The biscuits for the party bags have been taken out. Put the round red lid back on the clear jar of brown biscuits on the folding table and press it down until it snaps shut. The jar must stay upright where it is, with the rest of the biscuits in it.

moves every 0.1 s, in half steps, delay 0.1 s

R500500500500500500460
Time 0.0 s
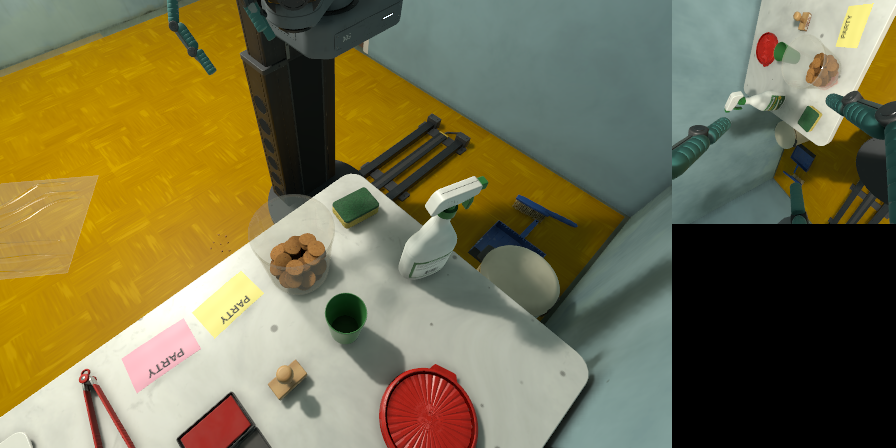C558 R467584389552572453415539466128e480504430

R508508487496494506460
R524518465490484516460
R542530442485474526460
R556540425479464534460
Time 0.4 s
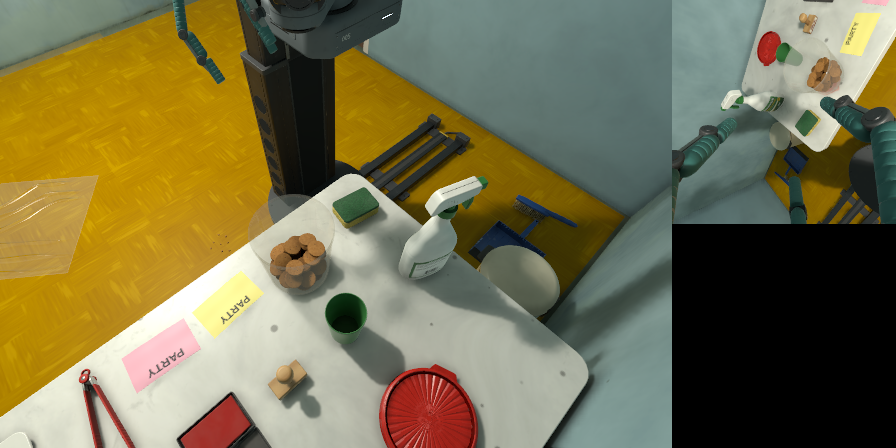C558 R470587384550573453415531457111e482504429

R560544418476460537460
R561546415476458537460
R561546415478458536460
R560546413479458538460
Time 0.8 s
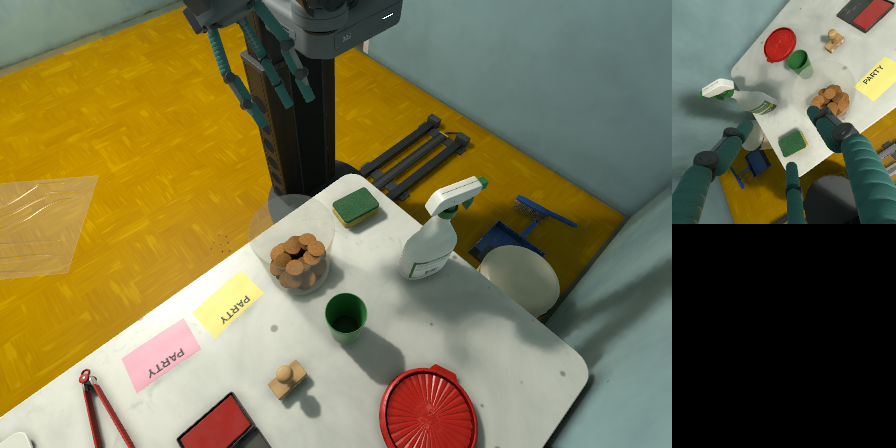C558 R483597367545578456429501430075e489504425

R560544413479456538500
R560544413479456538500
R560544413480456536500
R560544413482454535500
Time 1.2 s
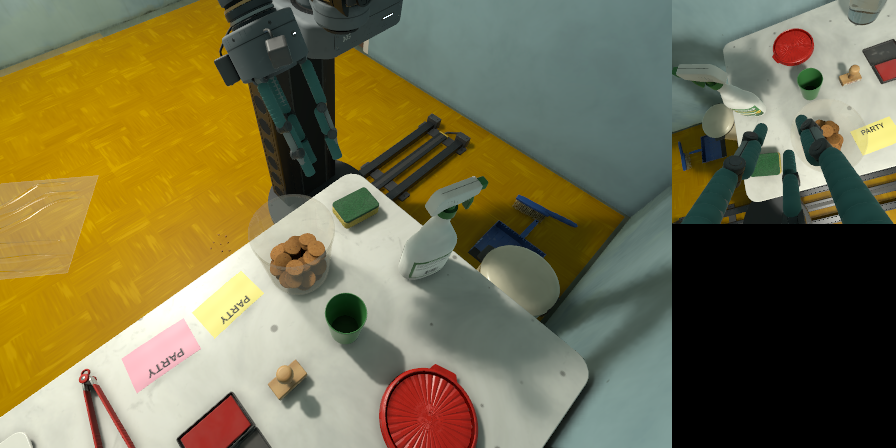C558 R496607348537583458459475412040e494506416

R560544413482454535500
R560544413482452535500
R560544413484452535500
R561544411484452535500
